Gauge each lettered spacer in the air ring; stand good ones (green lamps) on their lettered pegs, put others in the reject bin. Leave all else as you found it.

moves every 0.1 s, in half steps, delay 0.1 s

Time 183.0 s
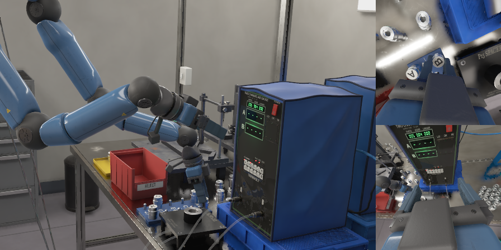C514 R518579555573549548555500417094e405582548 L521665641530595494481500402029e429584659

hold
hold
hold
L498504500500500502510
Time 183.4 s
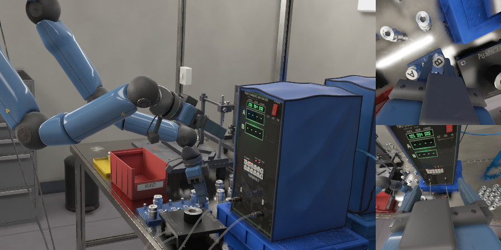C514 R518579555573549548555500417094e405582548 L521665641530595494481500402029e429584659

L498502500
L500500500
hold
L500498500
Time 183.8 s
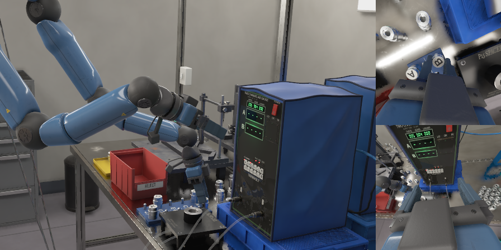C514 R518579555573549548555500417094e405582548 L521665641530595494481500402039e429584659

L498494500
L498480500
L496466503
L492456520500496498500
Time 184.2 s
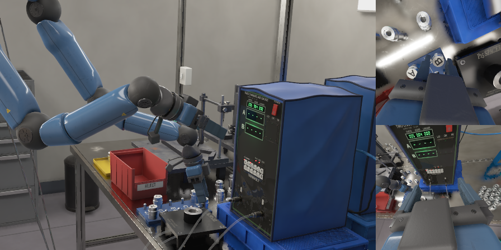C514 R518579555573549548555500417094e405582548 L520662641530595494481500402039e427585659

L482454541500492498500
L473456565500488500500
L465458585500486500500
L463462594500484500500
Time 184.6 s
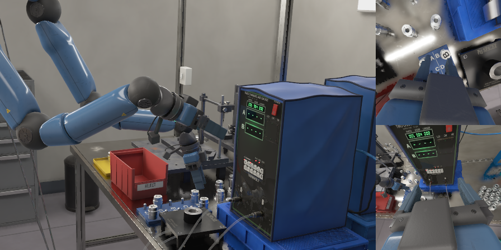C514 R518579555573549548555500417094e405582548 L516652652531595496488500401039e417591665

L461466594500482500500
L459470595500482500500
L457474595500482500500
L457478597502480500500
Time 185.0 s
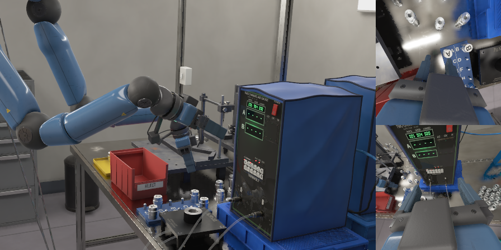C514 R518579555573549548555500417094e405582548 L507645673532595499501499400039e408595670

L455482597502480500500
L453488598502480500500
L451492596502480498500
L451492596502478498500
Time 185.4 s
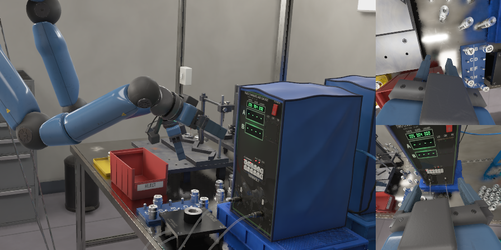C514 R518579555573549548555500417094e405582548 L497641694532595505516500401039e400597674

L450492594500478500500
L450492594500478500500
L448492593502480500500
L444490592502480500500
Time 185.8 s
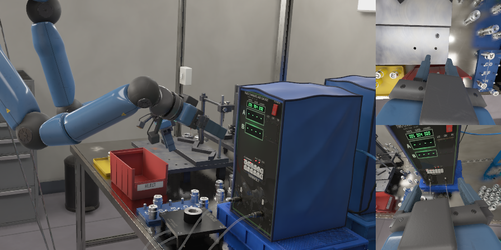C514 R518579555573549548555500417094e405582548 L486640715532594510532499405039e395598677

L441492588502478500500
L436496585502478500500
L432500584502478500500
L429508578500478500500
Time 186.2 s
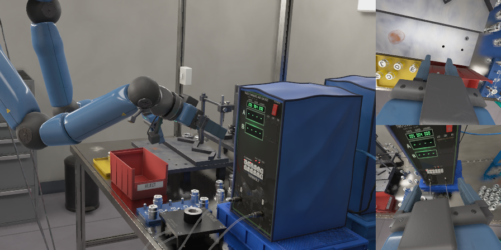C514 R518579555573549548555500417094e405582548 L472638735530594515546500411039e391598679

L427518571500476502500
L424540549500472502500
L427560523498472502500
L444566495499476504500
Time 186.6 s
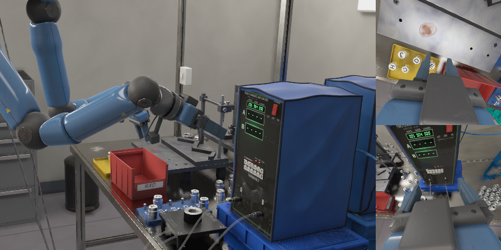C514 R518579555573549548555500417094e405582548 L456645748526594520563499422039e386599677

L464562475499482504500
L480548472498488502500
L489532478500492500500
L495518487500496500500
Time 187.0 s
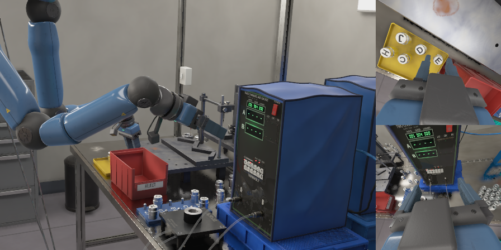C514 R518579555573549548555500417094e405582548 L449657744522595522572500430039e381599672

L499508494
hold
hold
hold
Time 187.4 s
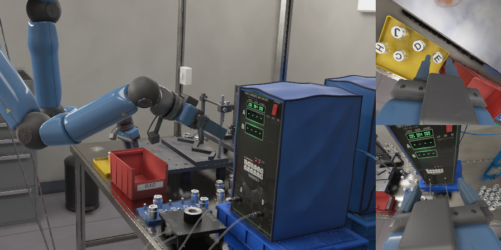C514 R518579555573549548555500417094e405582548 L448659742522595522572500431039e381600671

L498512498
L498526498
L500532498
L500530500
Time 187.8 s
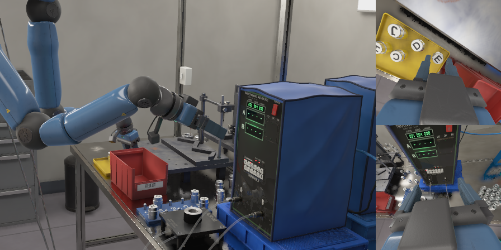C514 R518579555573549548555500417094e405582548 L448664742522595522572500431039e381600671

L500522500
L500514500
hold
hold
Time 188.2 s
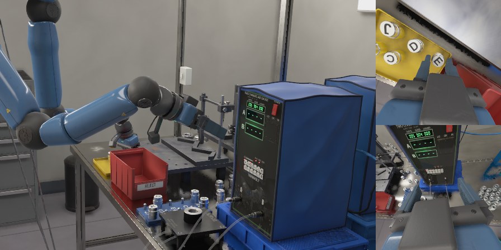C514 R518579555573549548555500417094e405582548 L448667742522595522572500431039e381600672

L500500500500500500461
hold
hold
hold
hold
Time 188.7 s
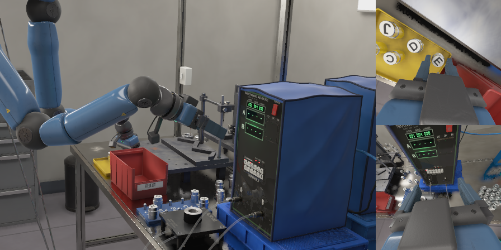C514 R518579555573549548555500417094e405582548 L448667742522595522572500431029e381600672

hold
hold
hold
L498484498
L498466498
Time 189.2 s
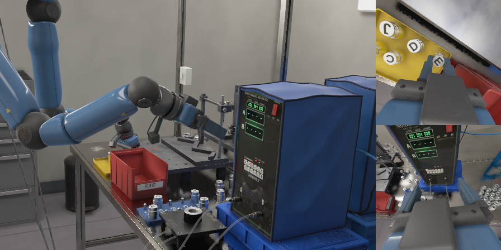C514 R518579555573549548555500417094e405582548 L448666742522595522572500431029e381600671

L500446500
L500430502
L496416511500502500500
L496410519502508500500
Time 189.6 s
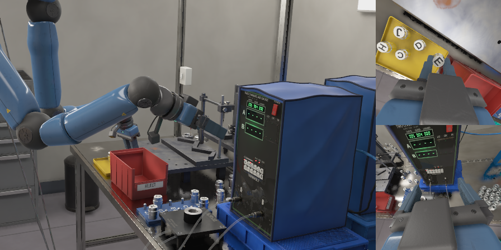C514 R518579555573549548555500417094e405582548 L448652743522595522572500431029e381600671

L502404512502516500500
L511404496502522498500
L527420464502526498500
L541440432502526500500
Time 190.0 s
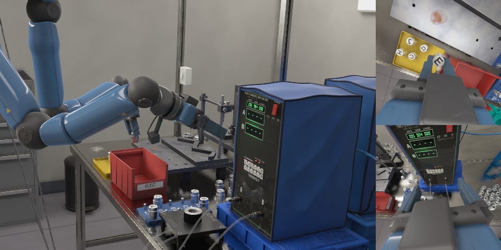C514 R518579555573549548555500417094e405582548 L451632741526595520561500420029e383599673

L549460414500526500500
L552474407500524500500
L552484407500524500500
L550488406498522498500
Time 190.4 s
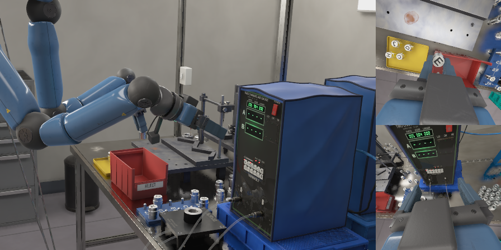C514 R518579555573549548555500417094e405582548 L462626721529595515545501411029e383599671

L550492406498522498500
L549496404498522500500
L549498404498520500500
L549500404500520500500
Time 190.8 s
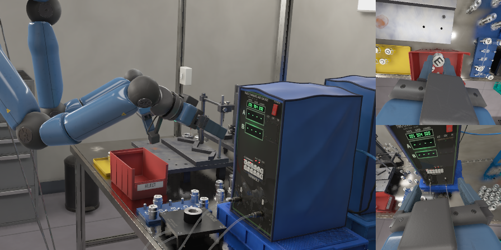C514 R518579555573549548555500417094e405582548 L472625700530595510530500405029e384599671

L549504402500522500500
L547506402498522500500
L545508403498522500500
L543514401498522500500
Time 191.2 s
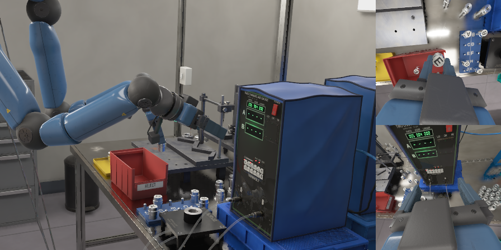C514 R518579555573549548555500417094e405582548 L482626679531595505514501401029e390599670

L540518400498522498500
L538520400500524498500
L536520400500524500500
L536522400498524500500
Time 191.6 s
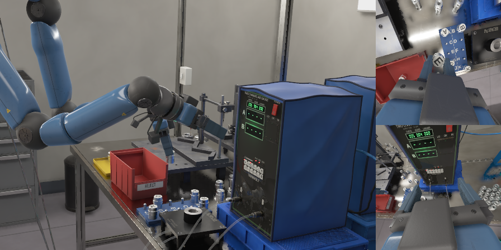C514 R518579555573549548555500417094e405582548 L491631657531595500497501400029e397598666

L536520400498524500500
L534518399500522500500
L534518399500522500500
L534518399498522498500
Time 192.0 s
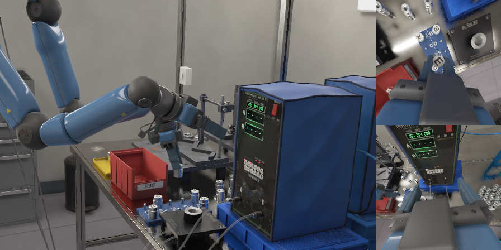C514 R518579555573549548555500417094e405582548 L498636635529595494480501402029e406595660

L534518401498522498500
L533520403500522500500
L530522412500520500500
L525524425498518498500
